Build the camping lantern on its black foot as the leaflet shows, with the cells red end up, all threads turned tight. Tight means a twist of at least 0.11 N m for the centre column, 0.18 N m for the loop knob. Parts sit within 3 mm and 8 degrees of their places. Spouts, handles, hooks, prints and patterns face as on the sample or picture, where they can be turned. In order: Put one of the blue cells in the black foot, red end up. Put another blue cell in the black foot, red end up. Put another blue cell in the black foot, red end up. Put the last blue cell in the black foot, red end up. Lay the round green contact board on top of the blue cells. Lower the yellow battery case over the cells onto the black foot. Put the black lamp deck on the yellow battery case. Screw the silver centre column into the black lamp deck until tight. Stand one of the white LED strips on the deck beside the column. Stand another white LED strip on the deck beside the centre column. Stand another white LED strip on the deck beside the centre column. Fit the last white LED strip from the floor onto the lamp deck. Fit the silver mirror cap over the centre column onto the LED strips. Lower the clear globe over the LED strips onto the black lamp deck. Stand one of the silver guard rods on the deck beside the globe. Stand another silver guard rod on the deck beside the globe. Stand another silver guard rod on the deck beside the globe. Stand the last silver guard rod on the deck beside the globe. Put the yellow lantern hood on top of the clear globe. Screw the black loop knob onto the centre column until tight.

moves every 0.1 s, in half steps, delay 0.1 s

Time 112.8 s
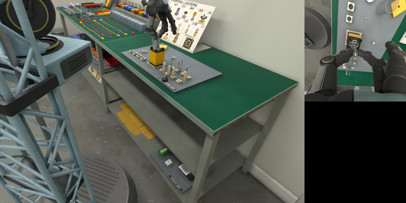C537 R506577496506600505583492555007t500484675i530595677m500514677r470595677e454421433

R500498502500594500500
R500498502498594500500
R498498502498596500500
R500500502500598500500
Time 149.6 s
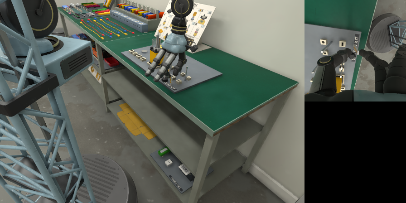C537 R522603442494600494424491436021t500477676i530623659m500521678r470621660e460440460

R500476500500478500500i500503497
R500472500500462500500i500502498r500504496
R500472500500446500500
R500472500500428500500
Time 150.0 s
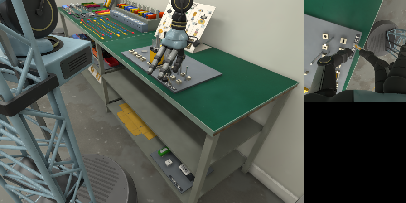C537 R522598442495600492442491419021t500477676i530625657m500521678r470622659e457436456

R498474498500416500500e495462449
R498480500500410500500e499466448
R500486498502410500500
R498494500502410500500
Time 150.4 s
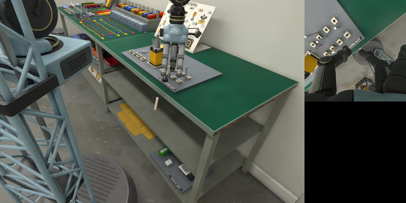C537 R522593441502600492509492401021t500477676i530625657m500521678r470622659e457428446

R498500500500412500500
R500510500500418500500
R500520500500430500500
R500524498500454500500
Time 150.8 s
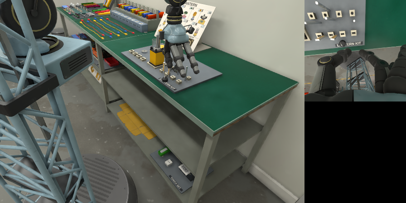C537 R522595441506600493556491418021t500477676i530625657m500521678r470622659e461426438

R498524500500478500500
R498524500
R500522500
R500520498
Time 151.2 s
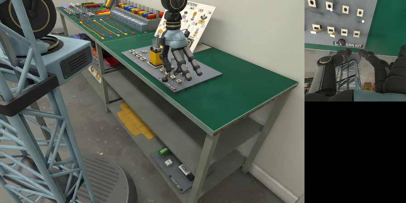C537 R522600441506600494564491424021t500477676i530625657m500521678r470622659e465428438

R500518500
hold
R500504500
R500500500
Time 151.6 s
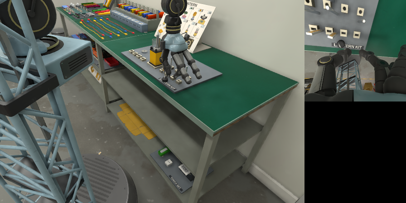C537 R522603441506600494564491424021t500477676i530625657m500521678r470622659e467430439

hold
R500498502
R499486506500502502500
R501472512499506506500
R501460532499514514500
R501456552496522524500
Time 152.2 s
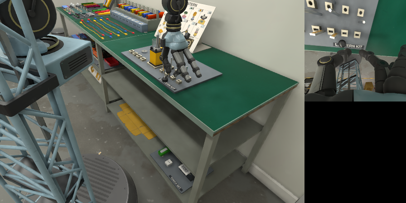C537 R522599443503600493562493422021t500477676i530625657m500521678r470622659e464429440

R501468570495530530500
R503486573497532532500
R502508559499526526500
R502522540500518520500
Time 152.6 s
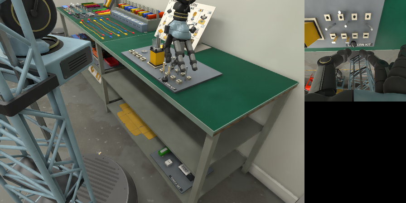C537 R522593457482598492545501411021t500477676i530625657m500521678r470622659e467434447

R500526522501510512500
R499526510
R498524502
R500522500
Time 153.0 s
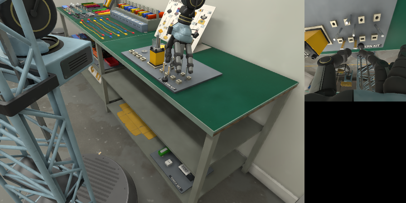C537 R521599461475597493540504408021t500477676i530625657m500521678r470622659e472439450

R500520500
R500518500
hold
R500504500
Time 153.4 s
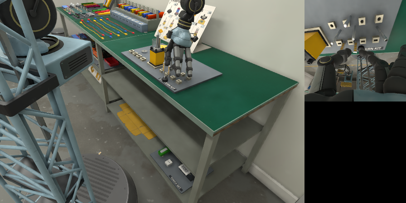C537 R521603461475597493540504408021t500477676i530625657m500521678r470622659e473442451

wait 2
Rt500501500m500499500r500503497
R500500500500502500500t500505500m500495500
hold
Rm500495500r500503497
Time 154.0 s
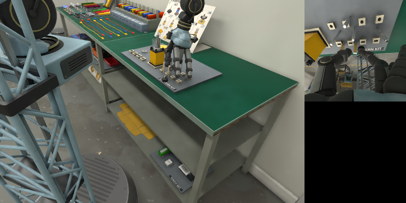C537 R521603461475597494539504408015t500480676i530625657m500518678r470621660e473442451

Rt500505500m500495500
Rm500495500
Rt500502500m500499500
R500496500t500508496i500497503m500486493r500502498
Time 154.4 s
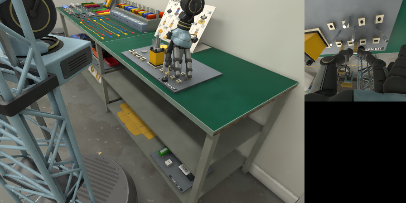C537 R521603461475597494539504408009t500483676i530625657m500515679r470621661e473441451

R500486500t500518491i500493506m500471485r500499501
R500474500t500525487i500493506m500461477r500495504
R500468500i500492506r500493505
R498472498t500524488i500492506r500492506
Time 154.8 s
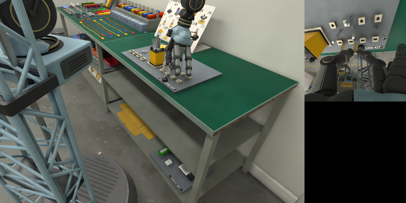C537 R521599461475597494539504408005t500485675i530618663m500513677r470616665e471439450

R500482498i500492506r500492506
Ri500492505r500492505
Ri500492505r500495503
Ri500492505r500498501
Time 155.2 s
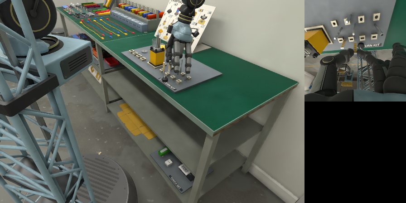C537 R521596461475597494539504408005t500485675i530608670m500513677r470606671e470438449

R498498500500498500500i500492505r500496502
R498486502500488500500i500492504r500495503
R497472506500474500500
R493458511498450500500r500496502
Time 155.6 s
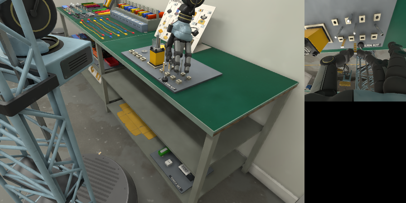C537 R521594461476597492547504412005t500485675i530599675m500513677r470602673e468436448

R486450517498430500500i500496501r500498501
R479448524498416500500e455468489
R477450528498410500500i500497501r500498501e451466487
R475454530498410498500e449466487
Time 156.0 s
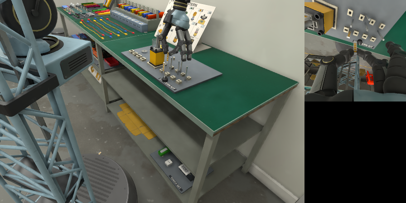C537 R518583465485597479587503450005t500485675i530595676m500513677r470600674e459430446

R473456533498410498500e447466485
R471456533498410498500e448466479
R470458535498410498500
R470462535498410498500
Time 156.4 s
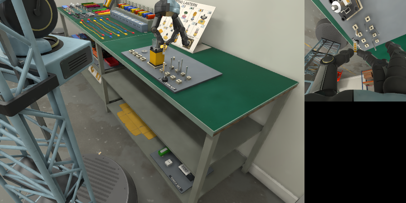C537 R512574472502597474599501513005t500485675i530594676m500513677r470598675e448423442

R472464535498410498500
R470466535498410498500
R473468533500412498500
R475474534500412498500
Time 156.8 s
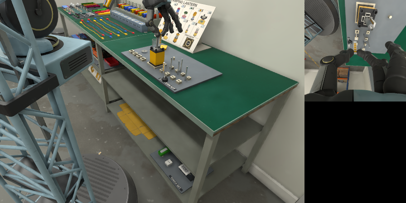C537 R507567479520596481571500570005t500485675i530594676m500513677r470598675e440416434

R477478532500410500500
R479484532500410500500
R481488530502412500500
R485498529502416500500
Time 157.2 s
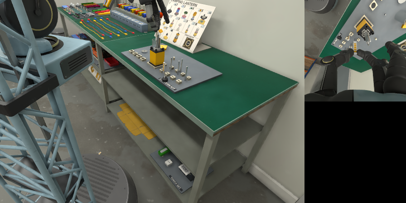C537 R502564486528596497514499599005t500485675i530594676m500513677r470598675e436412425

R489506527502418500500
R496520524502424500500
R502534520504428500500
R507548515504444500500
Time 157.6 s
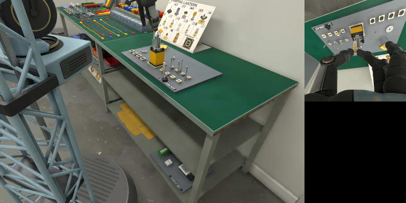C537 R501567492526596513460499592005t500485675i530594676m500513677r470598675e441412422

R511550511502464500500
R507544507502482500500
R506532505
R504518500500498500500
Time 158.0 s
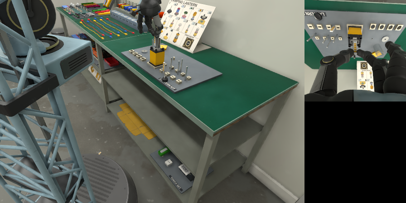C537 R502576494523596518444497583005t500485675i530594676m500513677r470598675e448416425

hold
hold
hold
R500500500
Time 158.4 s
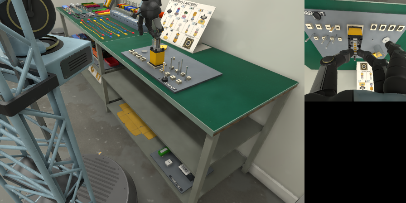C537 R502577494523596518444498583005t500485675i530594676m500513677r470598675e449416426

R500504500
R500506500502500500500
R500508500
R500508500
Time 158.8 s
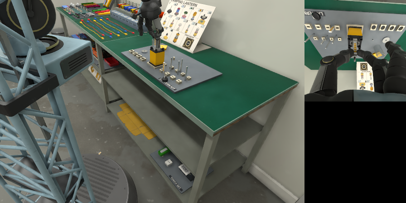C537 R503578494523596519444497583005t500485675i530594676m500513677r470598675e450417427

R498508500
R498506500
hold
hold
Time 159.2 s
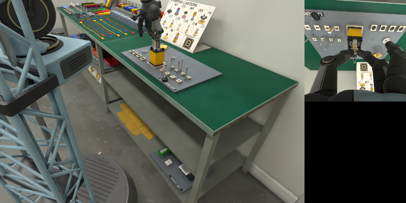C537 R502579494523596519444497583005t500485675i530594676m500513677r470598675e450417427

hold
R500506500
R502512500
R502516500500500502500
R500516498
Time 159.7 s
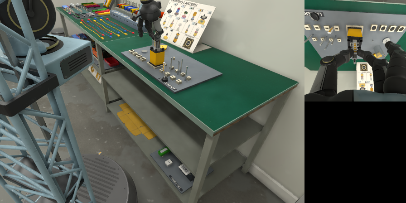C537 R502580494523596519444497583005t500485674i530594676m500513677r470598675e451418428

R500512498
hold
R500504500
R500500500
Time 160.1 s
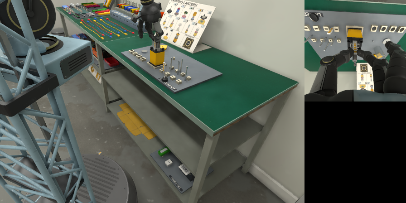C537 R502581494522596519444497583005t500485674i530594676m500513677r470598675e451418429

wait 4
Rt500512495m500480491
Rt500501500m500499500
R500500500t500499500m500501500
hold
Rt500499499m500500499
Rt500499500i500502499m500500499r500502499
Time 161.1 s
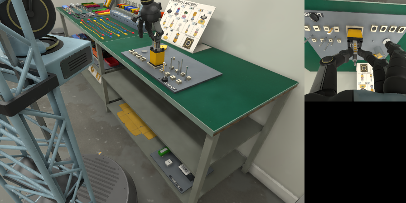C537 R502581494522596519444497583010t500482675i530594676m500516677r470599675e451418428

Rt500496500m500503500
Rt500496500m500504500
Rt500496500m500503500
Ri500513494m500502500r500511493
Rt500498501i500520489m500502501r500515491
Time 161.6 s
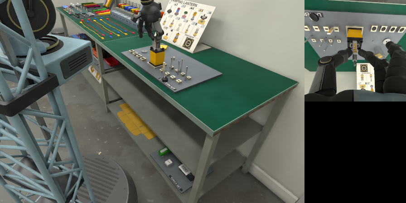C537 R502581494522596519444497583017t500479675i530598674m500519677r470602673e451418428

Ri500517490r500519487
Ri500515489r500513490
Ri500511491
R500492500i500509493r500508493
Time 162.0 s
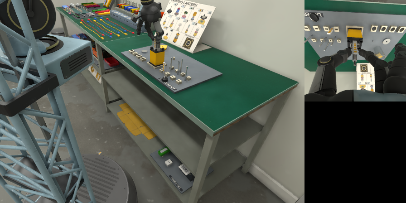C537 R502581494522596519444497583020t500477676i530620660m500521678r470616664e451418428

R500478500500502500500r500508493
R500456498500506500500
R500434498500516502500i500501499
R502424496498532502500r500505496
